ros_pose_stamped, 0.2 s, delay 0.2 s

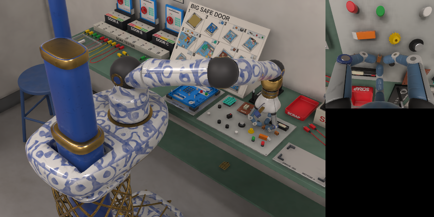R 444 -327 8, -1 -1 -100, 39 92 -1, 18, tips 0 -18 133, 14 9 133, -14 8 132. Base. Camera -719 -900 1061, 57 54 -61, 68 -73 -2
pose: {position: {x: 0.4441, y: -0.3274, z: 0.0083}, orientation: {x: -0.201, y: -0.980, z: 0.004, w: 0.003}}
gripper: {position: 0.0176}
thumb: {thumb_x: 0.0000, thumb_y: -0.0178, thumb_z: 0.1330}
index: {index_x: 0.0138, index_y: 0.0095, index_z: 0.1329}
middle: {middle_x: -0.0138, middle_y: 0.0078, middle_z: 0.1323}
base: {forward: 0.0000, left: 0.0000, turn_left: 0.000}

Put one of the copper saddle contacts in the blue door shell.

pose: {position: {x: 0.4441, y: -0.3274, z: 0.0121}, orientation: {x: -0.201, y: -0.980, z: 0.004, w: 0.003}}
gripper: {position: 0.0226}
thumb: {thumb_x: 0.0000, thumb_y: -0.0209, thumb_z: 0.1330}
index: {index_x: 0.0176, index_y: 0.0099, index_z: 0.1330}
middle: {middle_x: -0.0173, middle_y: 0.0098, middle_z: 0.1325}
